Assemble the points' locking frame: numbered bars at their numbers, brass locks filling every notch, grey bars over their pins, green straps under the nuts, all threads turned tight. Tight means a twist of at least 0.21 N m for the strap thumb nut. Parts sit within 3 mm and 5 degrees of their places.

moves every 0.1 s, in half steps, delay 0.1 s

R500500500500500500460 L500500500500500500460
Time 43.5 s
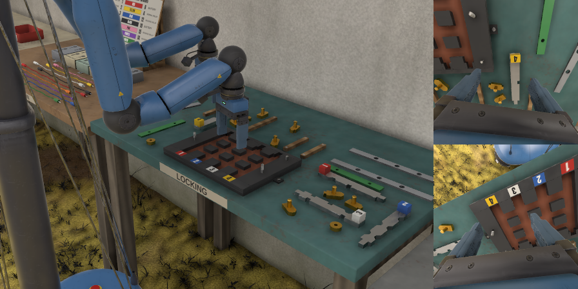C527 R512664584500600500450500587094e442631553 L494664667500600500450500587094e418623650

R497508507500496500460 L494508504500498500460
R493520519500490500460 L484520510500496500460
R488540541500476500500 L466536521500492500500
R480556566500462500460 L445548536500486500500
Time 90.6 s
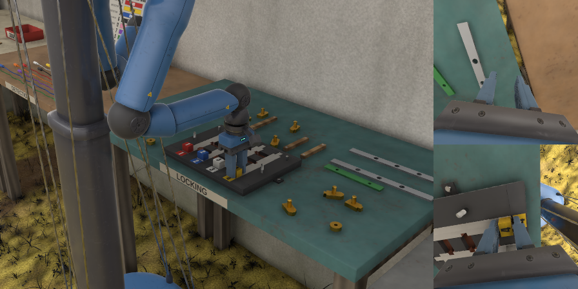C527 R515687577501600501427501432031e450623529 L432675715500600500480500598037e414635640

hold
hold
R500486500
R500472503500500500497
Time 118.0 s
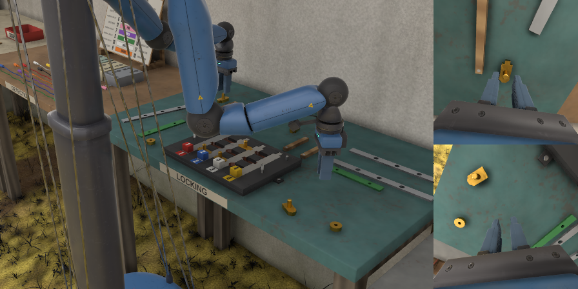C527 R572675552500600500498500600021e494635555 L509685733499600500432500573028e454613677

L497530498
R499498502 L498520499500500500472
L500512500
L500506500
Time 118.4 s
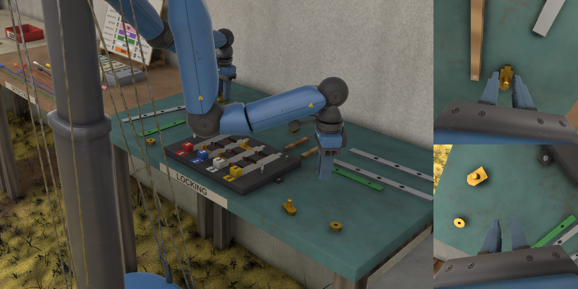C527 R572675552500600500498500600021e494635555 L508691733499600500432500573028e454613677

hold
hold
hold
hold
L500486500
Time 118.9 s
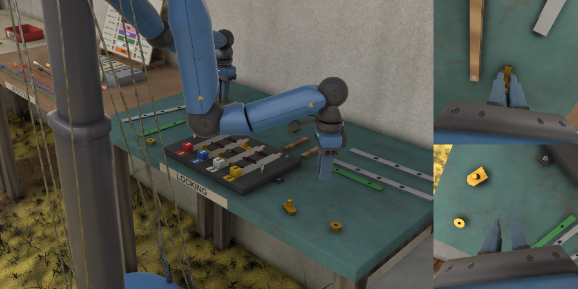C527 R572675552500600500498500600021e494635555 L508691733499600500432500573011e455612678

L501470498
L501448493500502500500
L498434483500506500500
L495442461500512500500
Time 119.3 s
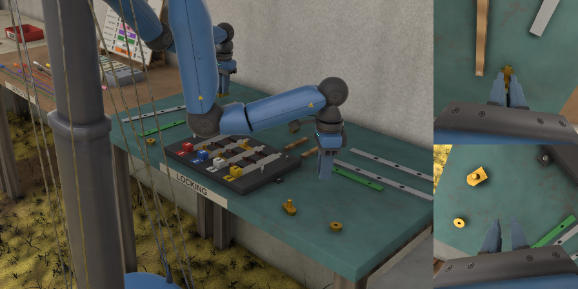C527 R572675552500600500498500600021e494635555 L508683732499600500433500574011e453614676

L496462438500520500500
L494482414500530500500
L493494395499538502500
L492500384499544502500
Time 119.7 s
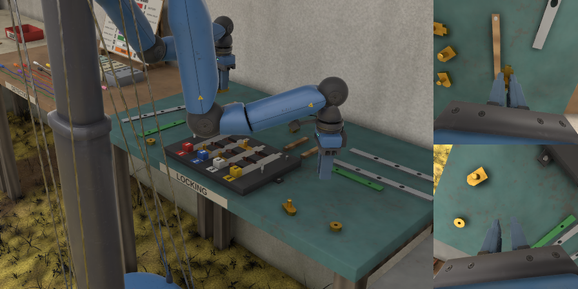C527 R572675552500600500498500600021e494635555 L507676716500600501448499585011e448622666

L493500383498550499500
L493500383498554499500
L492500381499556502500
L492500381499556502500
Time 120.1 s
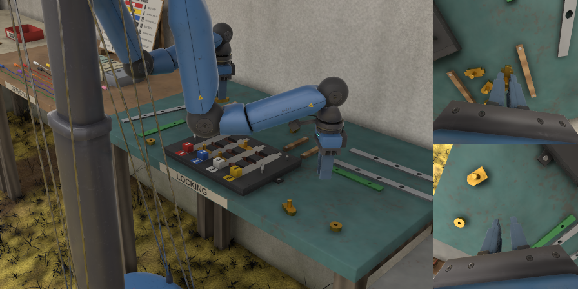C527 R572675552500600500498500600021e494635555 L506675690500600501484499599011e439629651

L493500383498556499500
L493500383498556499500
L493500380499556502500
L493502380499556502500
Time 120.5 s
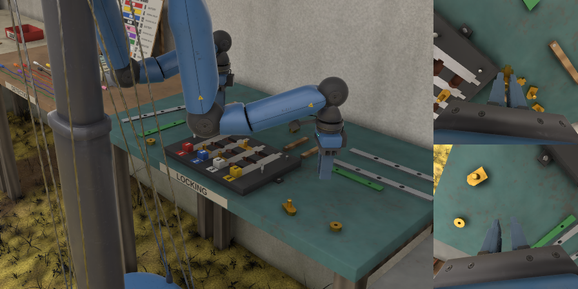C527 R572675552500600500498500600021e494635555 L504675664500600501527499596011e431633641

L493502383498554499500
L494500385498548499500
L494500391499540502500
L496502408499530502500
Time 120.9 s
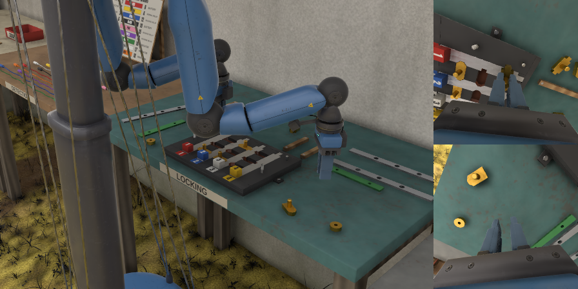C527 R572675552500600500498500600021e494635555 L503675638500600501561499579011e425634635

L496508428497524500500
L498524455498514499500
L499536479500506500500
L501532493
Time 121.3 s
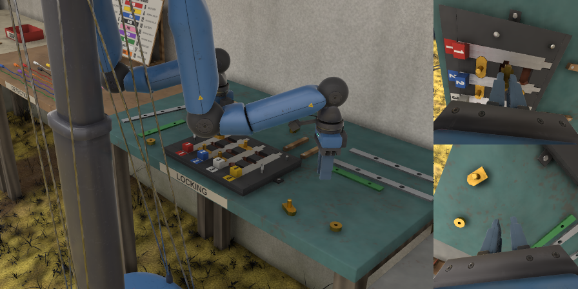C527 R572675552500600500498500600021e494635555 L502679625500600500573500569011e424634633

L501522498498502499500
L500512500
L500504500500500500500
hold
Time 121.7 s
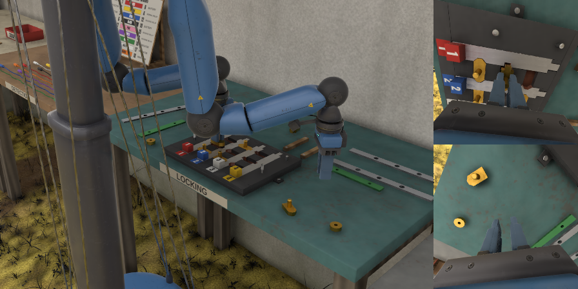C527 R572675552500600500498500600021e494635555 L502684625500600500573500568011e423635633

hold
L498500499
L498504499500498500500
L497506500
L500506500
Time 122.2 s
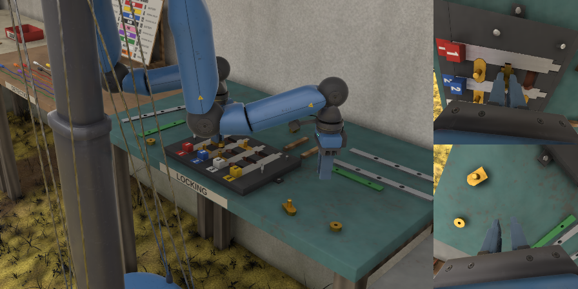C527 R572675552500600500498500600021e494635555 L502684624500600500573500568011e423635633

L500508500
L500508500
hold
hold
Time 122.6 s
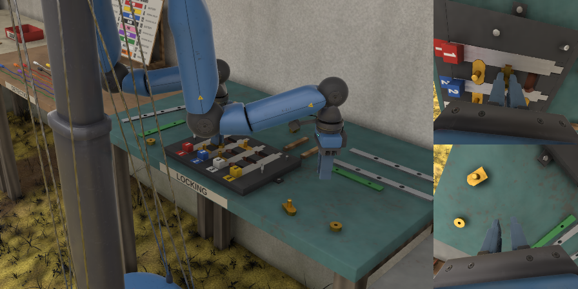C527 R572675552500600500498500600021e494635555 L502686624500600500573500569011e423635633

hold
L500504500
L500510500500500500510
L500508500
L498504499
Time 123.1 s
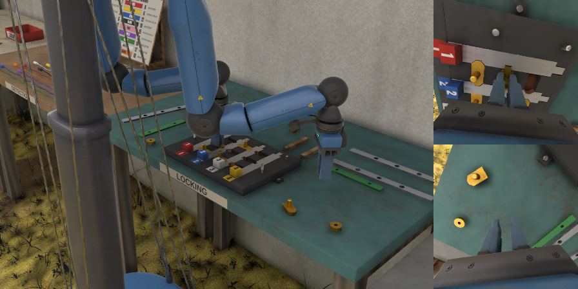C527 R572675552500600500498500600021e494635555 L502688624500600500573500569011e423635633

hold
hold
hold
L500500500
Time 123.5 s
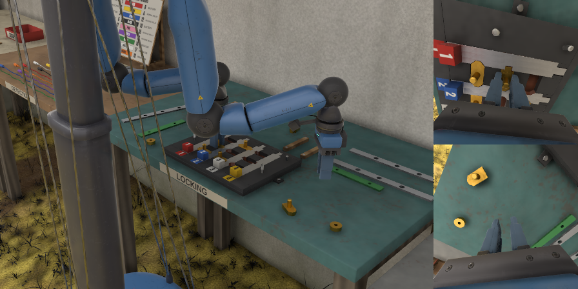C527 R572675552500600500498500600021e494635555 L502688624500600500573500569021e423635633

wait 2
R497510510500498500507 L500486500
R491520524500496500500 L499470502
R480516545500490500500 L494452511500498500500
R469506565500486500500 L485440522500492500500
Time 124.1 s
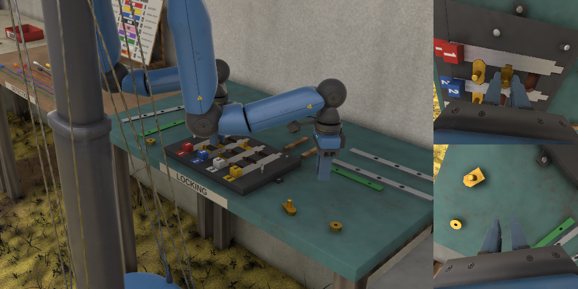C527 R571677554500600500496500600021e493635555 L502685624500600500573500569021e423635633

R463500585500482500500 L471452543500486500500
R456498601500476500500 L458472566500478500500
R454498606500470500500 L449488587500470500500
R454500609502466501500 L448498602500462500500
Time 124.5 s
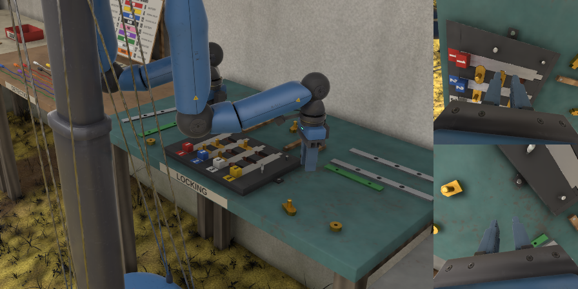C527 R563678573500600499482501598028e487635556 L496675634500600500565500576021e418635634

R454500609502462501500 L458500612502454501500
R453500608502458501500 L464500620502448501500
R453500608502456501500 L458502625502446501500
R454500609502456501500 L446502623502446501500
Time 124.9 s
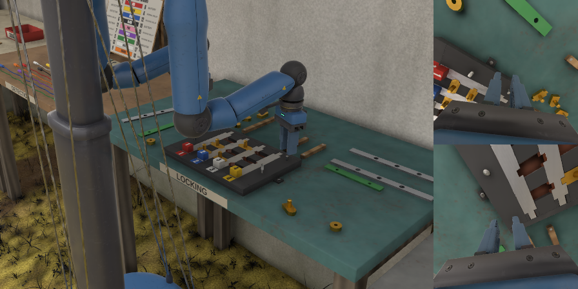C527 R552678597500600499455501589028e486635555 L486674658500600499536500593021e412635634

R453500611503458500500 L431500619502446501500
R453498611503458500500 L419500615502446501500
R453498611502456501500 L410500605502450501500
R454498609502456501500 L408500591502456501500
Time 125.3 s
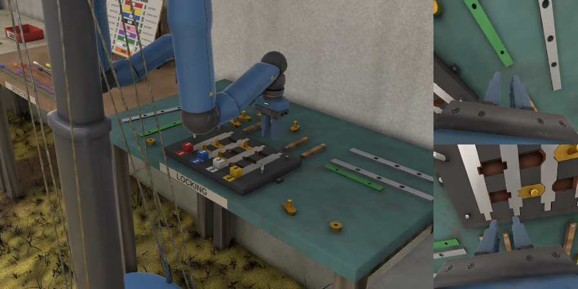C527 R542678621500600499428501570028e491635561 L471675684500600499495501600021e412635634

R454500609502458501500 L416500571502466501500
R454500609502460501500 L431500555502474501500
R454498609502464501500 L455500541502482501500
R454498609502468501500 L476500530502488501500
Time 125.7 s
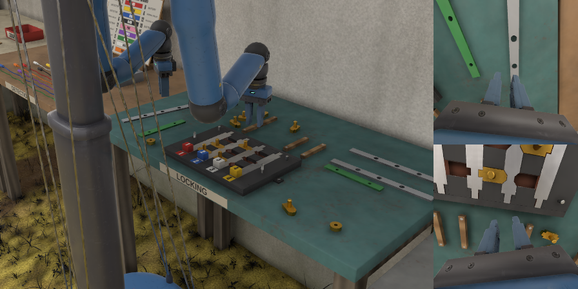C527 R531678645500600499410500543028e496633574 L453674700501600499468501595021e413635634

R457498603502472501500 L490500515
R460500596502478501500
R468510576500484500500
R477520555500488500500
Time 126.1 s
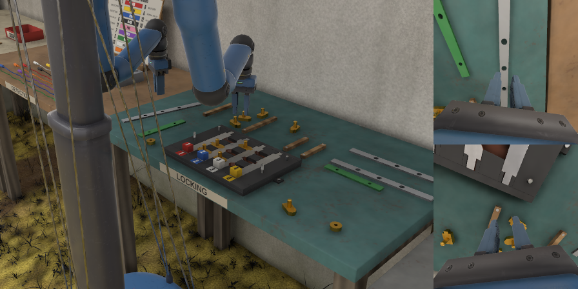C527 R521678667500600499403500523028e497627592 L449675704500600500463501593021e413635635

R488524531502492501500
R497520513
R499512504
hold
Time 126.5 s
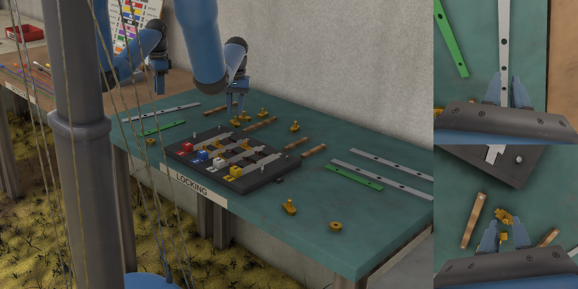C527 R518683676500600499401500517028e498623599 L449675704500600500463500593021e413635635

hold
hold
R503518500
R504534498
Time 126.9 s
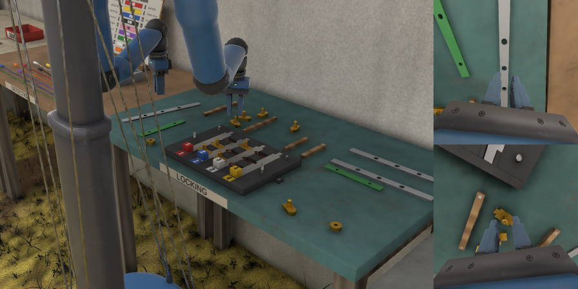C527 R518684676500600500401500517028e498623599 L449674704500600500463500593021e413635635

R504530498 L500500500
R501520498501500498472
R500512500
R498506499500500500500
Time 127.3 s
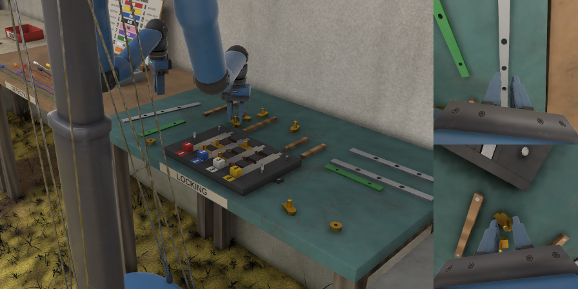C527 R518690676500600500401500517028e498623599 L449675704500600500463500593021e413635635

hold
hold
hold
hold
R500486500
